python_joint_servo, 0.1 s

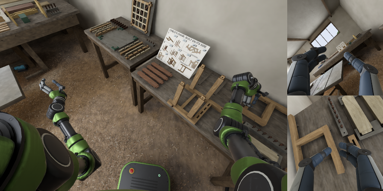R joints 25 40 58 -53 -68 -151, 605 -636 951, -33 -44 -83, -56 81 -21, 18, tips 0 -18 145, 12 17 146, -12 17 147. L joints 51 5 95 50 -36 -9, 529 683 1045, 62 73 30, 65 -26 -71, 45, tips 0 32 146, 12 -30 146, -12 -31 146. Torso joints 635. Base. Head 8 55. Camera 106 10 1630, 56 8 -82, 14 -99 0
right.servo_j([0.436, 0.701, 1.007, -0.917, -1.179, -2.632])
right.gripper.move(0.018)
right.move_thumb(0.000, -0.018, 0.145)
right.move_index(0.012, 0.017, 0.146)
right.move_middle(-0.012, 0.017, 0.147)
left.servo_j([0.882, 0.083, 1.665, 0.866, -0.621, -0.164])
left.gripper.move(0.045)
left.move_thumb(0.000, 0.032, 0.146)
left.move_index(0.012, -0.030, 0.146)
left.move_middle(-0.012, -0.031, 0.146)
torso.move(0.635)
base.move(0.000, 0.000, 0.000)
head.move(0.139, 0.961)

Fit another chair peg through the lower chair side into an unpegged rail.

right.servo_j([0.501, 0.657, 0.953, -0.929, -1.119, -2.736])
left.move_index(0.012, -0.030, 0.147)
base.move(0.000, 0.000, 0.001)
